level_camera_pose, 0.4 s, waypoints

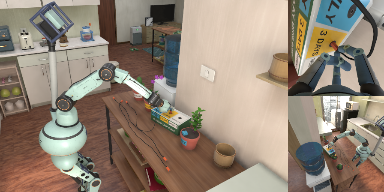R 209 889 1389, 56 69 46, 51 -73 46, 20, tips 0 28 102, 10 9 145, -8 9 145. Base. Camera 1017, 1 48 88, 100 -1 0
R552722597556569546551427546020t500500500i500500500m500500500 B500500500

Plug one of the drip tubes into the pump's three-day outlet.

R553721598555570546552428546001i493492496m508493496
